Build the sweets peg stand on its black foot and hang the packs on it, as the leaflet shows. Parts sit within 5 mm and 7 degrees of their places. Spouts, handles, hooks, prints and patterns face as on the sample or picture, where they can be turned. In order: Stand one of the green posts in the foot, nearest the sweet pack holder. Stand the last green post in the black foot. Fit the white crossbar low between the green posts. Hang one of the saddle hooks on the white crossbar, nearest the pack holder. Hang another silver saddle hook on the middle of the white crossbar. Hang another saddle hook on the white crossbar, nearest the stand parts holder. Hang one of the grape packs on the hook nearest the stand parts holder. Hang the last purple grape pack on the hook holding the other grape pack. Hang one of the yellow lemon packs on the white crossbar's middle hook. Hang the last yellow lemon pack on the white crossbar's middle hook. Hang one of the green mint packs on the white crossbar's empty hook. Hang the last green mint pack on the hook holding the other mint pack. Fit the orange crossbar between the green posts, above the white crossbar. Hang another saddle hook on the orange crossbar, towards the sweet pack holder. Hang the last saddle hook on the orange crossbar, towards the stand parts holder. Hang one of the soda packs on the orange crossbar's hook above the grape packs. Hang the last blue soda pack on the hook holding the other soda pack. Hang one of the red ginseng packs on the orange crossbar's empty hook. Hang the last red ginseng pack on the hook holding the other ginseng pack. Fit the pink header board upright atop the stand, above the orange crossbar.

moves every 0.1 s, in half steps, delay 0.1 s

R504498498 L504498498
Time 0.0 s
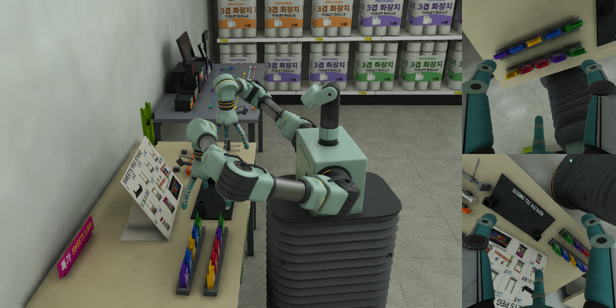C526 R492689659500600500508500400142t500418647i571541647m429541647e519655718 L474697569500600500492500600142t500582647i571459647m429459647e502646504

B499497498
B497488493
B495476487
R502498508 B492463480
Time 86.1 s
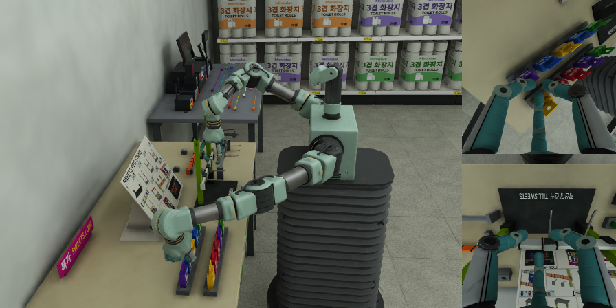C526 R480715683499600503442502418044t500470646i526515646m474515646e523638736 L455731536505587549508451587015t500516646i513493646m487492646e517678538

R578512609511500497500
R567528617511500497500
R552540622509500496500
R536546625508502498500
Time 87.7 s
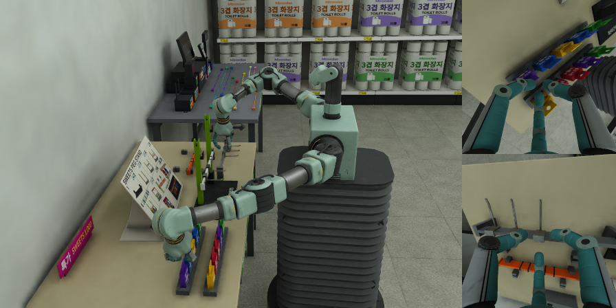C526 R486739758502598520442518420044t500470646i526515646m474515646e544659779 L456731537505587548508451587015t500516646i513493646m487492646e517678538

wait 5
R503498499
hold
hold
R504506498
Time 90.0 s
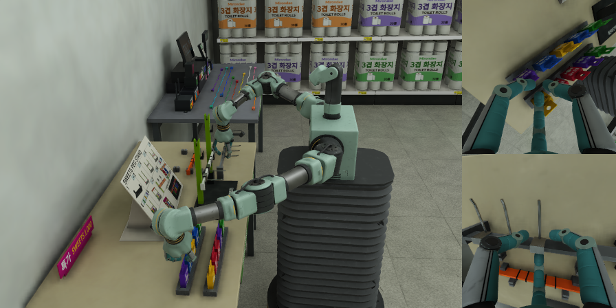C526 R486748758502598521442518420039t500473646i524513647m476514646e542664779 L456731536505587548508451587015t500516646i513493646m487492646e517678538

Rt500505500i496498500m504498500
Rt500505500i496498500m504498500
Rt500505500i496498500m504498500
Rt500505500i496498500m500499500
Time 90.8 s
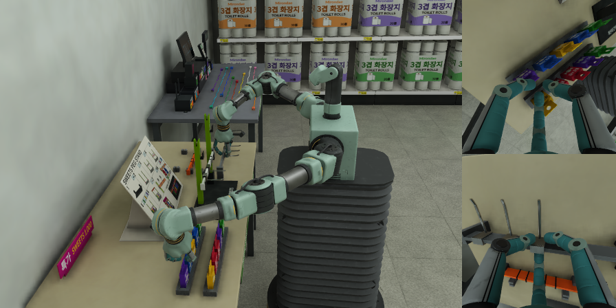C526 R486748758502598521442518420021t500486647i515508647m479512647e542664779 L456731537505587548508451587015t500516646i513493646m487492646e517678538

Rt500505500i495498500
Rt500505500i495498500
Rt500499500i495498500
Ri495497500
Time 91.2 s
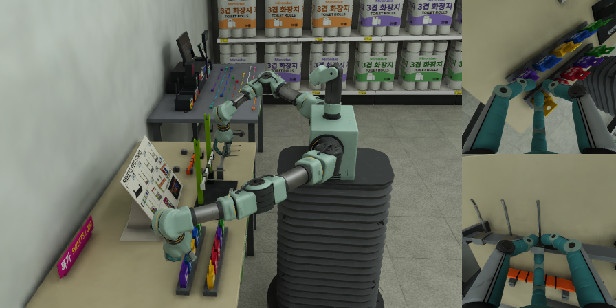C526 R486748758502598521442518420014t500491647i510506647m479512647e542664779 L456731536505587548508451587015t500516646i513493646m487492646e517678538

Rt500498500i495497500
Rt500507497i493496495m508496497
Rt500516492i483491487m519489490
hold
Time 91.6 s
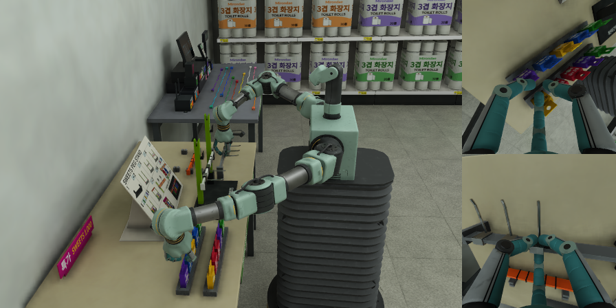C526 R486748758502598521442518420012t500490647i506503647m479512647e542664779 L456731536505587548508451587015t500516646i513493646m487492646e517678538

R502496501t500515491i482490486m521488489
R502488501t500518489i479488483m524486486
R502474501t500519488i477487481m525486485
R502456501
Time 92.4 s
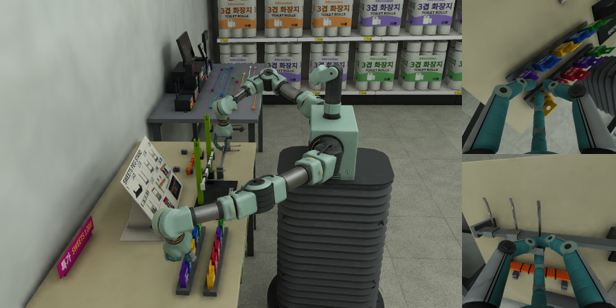C526 R486740757502598520442518420007t500494645i505503645m481511646e544659779 L456731537505587548508451587015t500516646i513493646m487492646e517678538

R527454405
R529450390
R529450383
R523448380499500502500
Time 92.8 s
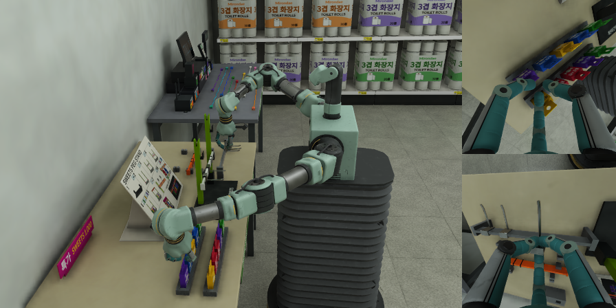C526 R491731741502598521442518420007t500494645i505503645m481511646e540649771 L456731536505587548508451587015t500516646i513493646m487492646e517678538

R518448381
R511446381
R503446382
R491448379499500502500
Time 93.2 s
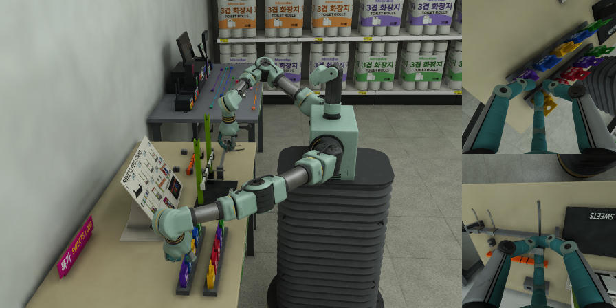C526 R494723721501598521442517420007t500494645i505503645m481511646e534640758 L456732536505587548508451587015t500516646i513493646m487492646e517678538

R477450383
R454454392
R434460406
R420470431
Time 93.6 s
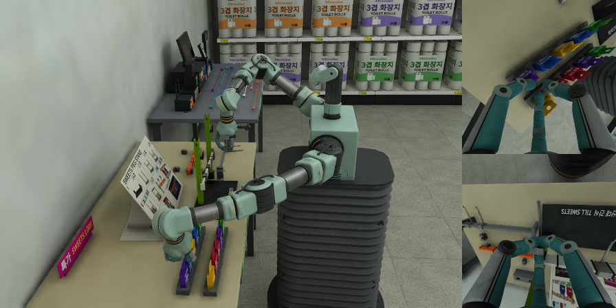C526 R489715701500598521442517420007t500494645i505503645m481511646e528634741 L456732536505587548508451587015t500516646i513493646m487492646e517678538

R418482455
R434492478501500503500
R454496492
R477498500
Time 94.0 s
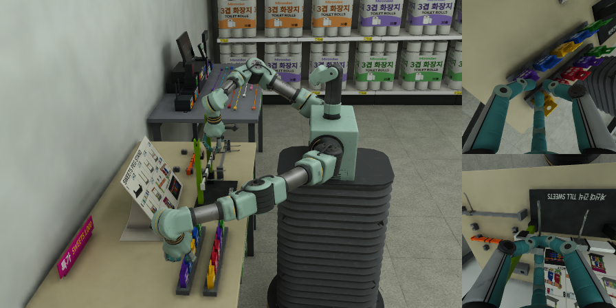C526 R476712693500598521442517420007t500494645i505503645m481511646e522637731 L455732536505587548508451587015t500516646i513493646m487492646e517678538

hold
hold
hold
hold
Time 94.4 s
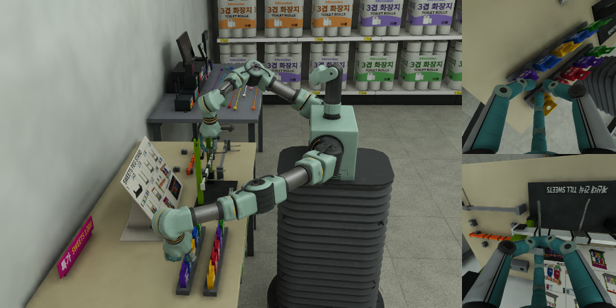C526 R474712693499598521442517420007t500494645i505503645m481511646e522638731 L456731536505587548508451587015t500516646i513493646m487492646e517678538

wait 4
R503502502503500499500
R503506502
R503512502505500499500
R503512502
R503508502
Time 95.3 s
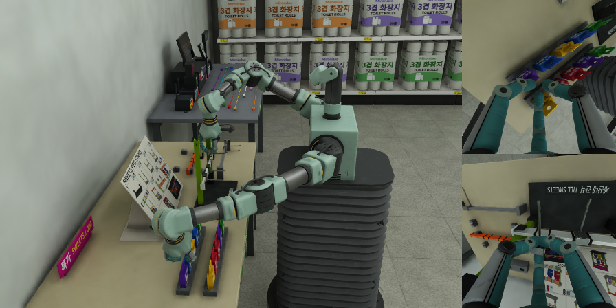C526 R474713693500597523442518421007t500494645i505503645m481511646e521638730 L456731536505587548508451587015t500516646i513493646m487492646e517678538

hold
hold
hold
R502502504497500501500
R502508504495502501500
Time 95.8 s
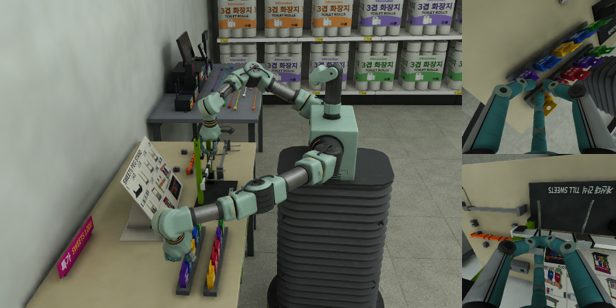C526 R474715693500597524442519421007t500494645i505503645m481511646e521639730 L456731536505587548508451587015t500516646i513493646m487492646e517678538

R502514504
R503518502
R503518502499500502500
R502516501
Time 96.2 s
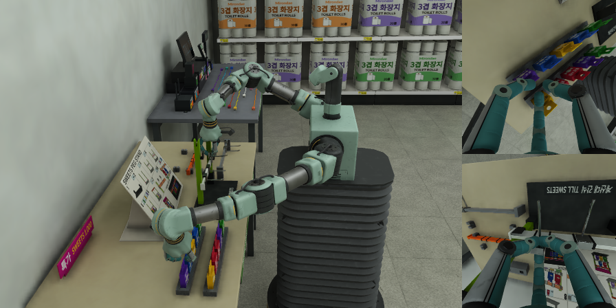C526 R474717693500598522441517421007t500494645i505503645m481511646e520641731 L455731536505587548508451587015t500516646i513493646m487492646e517678538

R501510503
hold
hold
R503498502
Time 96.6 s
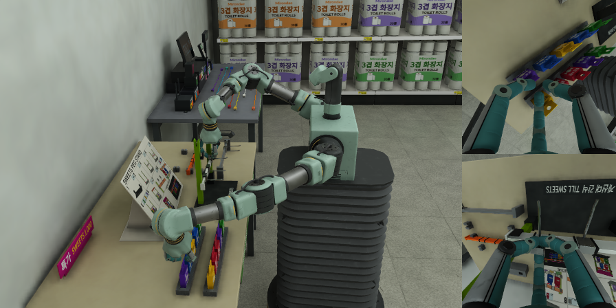C526 R474719693499598521441517421007t500494645i505503645m481511646e520642732 L456731536505587548508451587015t500516646i513493646m487492646e517678538

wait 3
R503502502
R503510502
R503518502
R502522501
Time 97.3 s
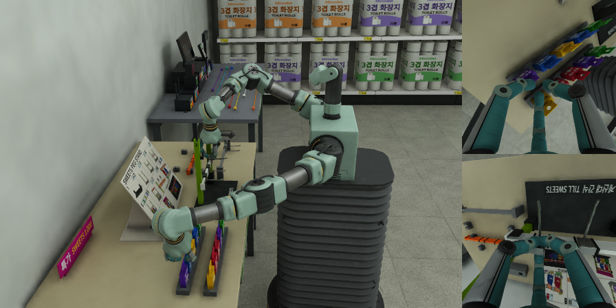C526 R474720693499598521441517421007t500494645i505503645m481511646e519643732 L456731536505587548508451587015t500516646i513493646m487492646e517678538

R502520501
R502516501
R503510502
hold
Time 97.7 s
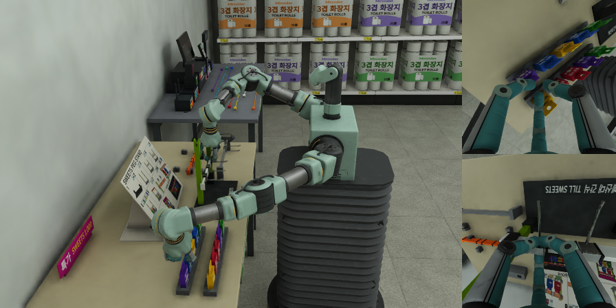C526 R474724693499598521441517421007t500494645i505502645m481511646e519644732 L455731536505587548508451587015t500516646i513493646m487492646e517678538

Rt500521486i475486478m528484482
Rt500523484i472484475m531482479
Rt500525482i470483471m534481476
hold
Rt500513492i483490487m519489490 L503500506
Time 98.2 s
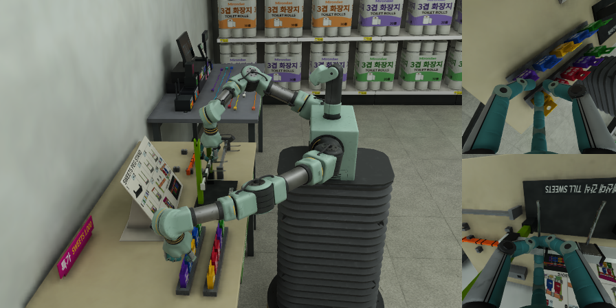C526 R474724693499598522441517421006t500494645i505502645m481511646e518644732 L456731536505587548508451587015t500516646i513493646m487492646e517678538

Rt500499500i499500500m500500501 L503504511
Rt500498500i501501500m499501500 L502514517
Rt500498500i502502500m498501500 L500526521
R503494502498500499500t500497499i503502499m498501499 L500532521
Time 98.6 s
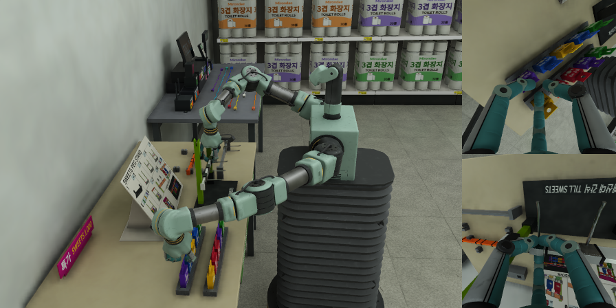C526 R474725693499598522441517421012t500491646i507503646m478512646e518645732 L455734538505587548509451587015t500516646i513493646m487492646e518679537

R503480502t500490500i511507500m494504500 L501530514
R502468501t500479501i521512501m486508500 L502518508
R502462501t500483501i516510501m489507500 L505508503
R503468502498500499500i510506501m495503500
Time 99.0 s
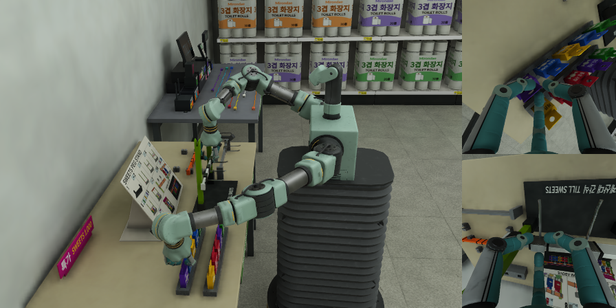C526 R474721693500598521441517421044t500473646i523513646m468518646e519643732 L455738539505587548508451587015t500516646i513493646m487492646e518681537

Rt500497500m501499500
R502490504m505497500
Rm506497500
Rm505497500
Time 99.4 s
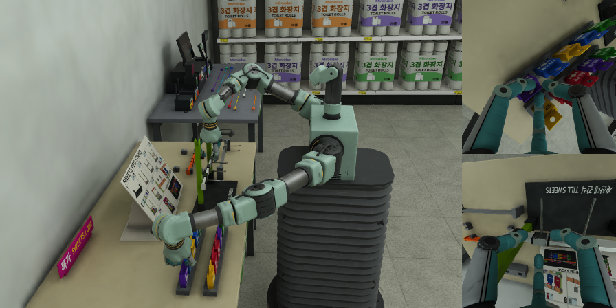C526 R474719694500598520441516421046t500471646i526515646m471517646e520642732 L455738540505587548508451587015t500516646i513493646m487492646e518681537

hold
hold
hold
L506496506
L508494507
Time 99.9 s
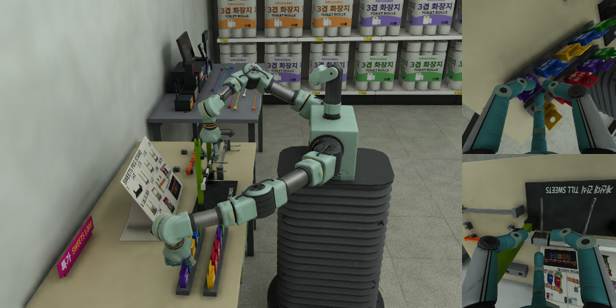C526 R474719694500598520441516421044t500471646i526515646m474515646e520642732 L455738540505587548508451587015t500516646i513493646m487492646e518681537

L509492508
hold
hold
hold
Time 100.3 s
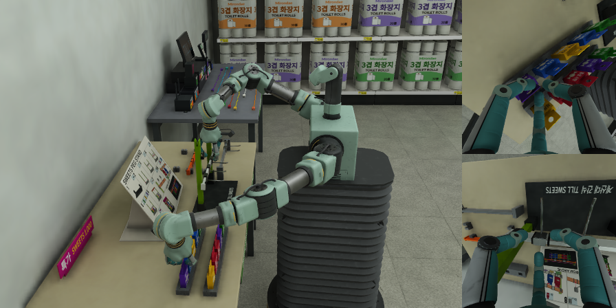C526 R474719694500598520441516421044t500471646i526515646m474515646e520642732 L455738540505587548508451587015t500516646i513493646m487492646e519681536

hold
Rt500504500i496498500m504498500 Lt500495500i496502500m504502500
hold
Rt500504500i496498500 Lt500495500i496502500m504502500
Rt500501500i499499500 Lt500495500i496502500m504502500
Rt500504499i494497498m505497498 Lt500495500i496502500m504502500
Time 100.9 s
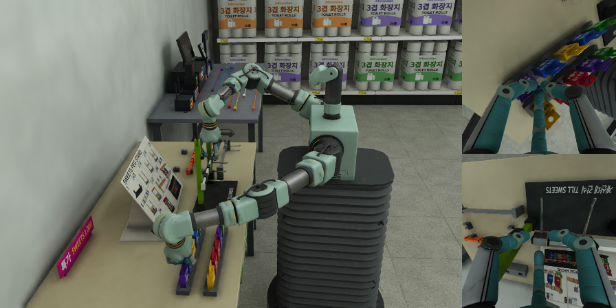C526 R474719694500598520441516421035t500475646i522513646m477513646e520642732 L455738540505587548508451587006t500511647i510494647m490494647e519681536

Rt500499500i499500500m499500500 Lt500497500i495503500m504503500
Rt500503499i495497498m504497498 Lt500501500i499500500m505503500
Rt500499501i501501501m499501501 Lt500496498i495503497m505503497
Rt500504499i496497499m505498499 Lt500491495i490505493m509505493
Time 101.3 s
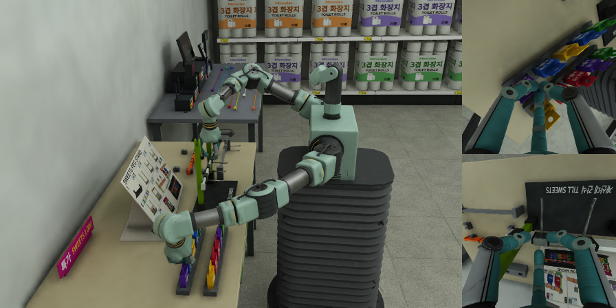C526 R474719694500598520441516421031t500476646i519511646m479512645e520642732 L455738540505587548508451587002t500509647i508496648m493496648e519681536

Rt500507498i492495497m509495497 Lt500487493i485508490m513507490
R506498501t500499501i502501501m499500501 L503494502
R515496506 L503484502
R531492514499500502500 L506472501t500493497i489505494m509504495
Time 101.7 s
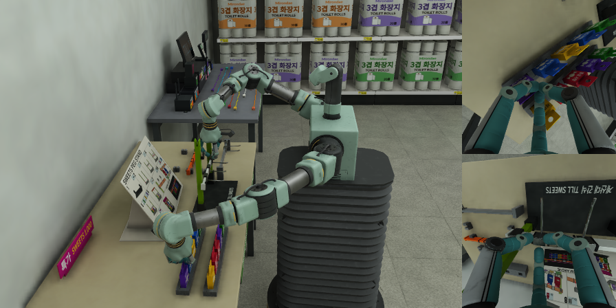C526 R474719694500598520441516421020t500481645i514508644m485509644e520642732 L455738540505587549508451587000t500506646i507497646m494498645e519681536

R555488529496500502500 L515458502t500496498i490503495m509503496
R577488547494500503500 L531448502t500496498i491504495m509504495
R587494573493500505500 L555444501t500494497i488506493m511506493
R581504595491500504500 L569444508t500492496i487507492m513507492
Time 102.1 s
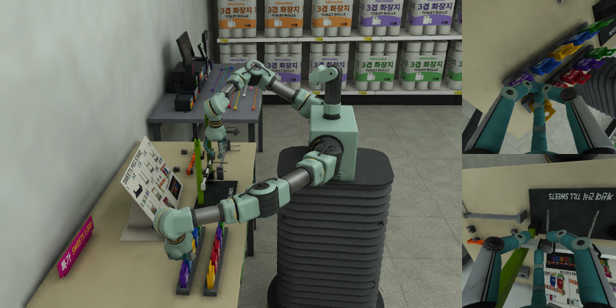C526 R482717698499598518441514420032t500476647i520512647m479512646e526638744 L457732540505587548509451587000t500504645i507497646m493497646e524677531

R551520615491500504500 L565438528i486507491m514507491
R516534625491500504500 L550428554498500499500t500491495
R479546624493498505500 L538422582t500492496i486507492m513507492
R453552621493498505500 L537422600497500501500t500499499i495502497m504502497
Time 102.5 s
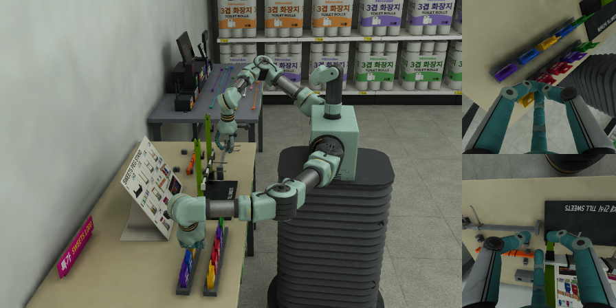C526 R490721717496599513441508420032t500476647i520512647m479512646e536644764 L467721545505588548508452587000t500505645i507497647m493496647e535675524

R438552612493498505500 L540428611497500501500t500500499i496501498m504501498
R429550607493500505500e501568538 L545434614497500501500
R421550600494500503500 L548444620
R415548599495500504500 L549454623498500499500m504501498
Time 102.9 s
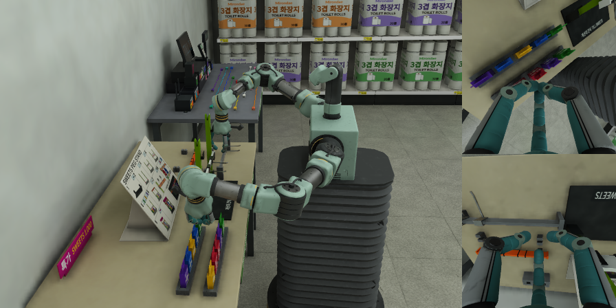C526 R480729733494599509442503419032t500476647i520512647m479512646e538653771 L472711560504589546509454588000t500506645i508496647m492496647e538673523

R412548597495500504500 L549466627e488486509
R410546596494500506500 L549472627498500499500
R409544593494500506500 L550480630
R409540590494498506500 L549486632497500501500
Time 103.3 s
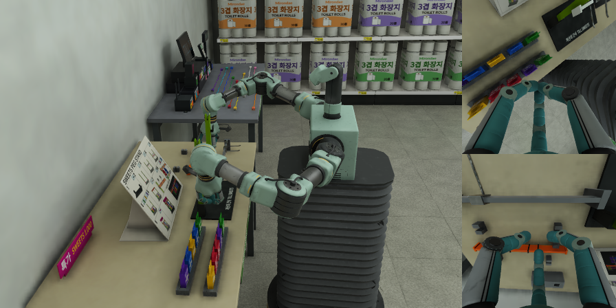C526 R463738751492600505441499419032t500476647i520512647m479512646e533667771 L480704584504589545508455589000t500506645i508496647m492496647e536670524

R414536582 L547492631
R425530570497500505500 L544498632
R445522551498500503500 L542504631i496501498
R465512533 L541508632500500500500
